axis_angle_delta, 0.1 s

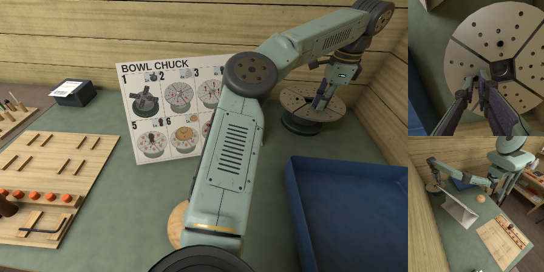R 725 -401 975, 0 0 -100, 93 -36 0, 9. Base. Head -2 45. Camera 237 -3 1330, 71 -2 -71, -3 -100 0

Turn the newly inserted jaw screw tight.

position: -0.1 0.3 0.1; rotation: 0.00 -0.01 -1.00 30.6; gripper: 0.0
base: 0.0 0.0 0.0
head: -0.1 0.1
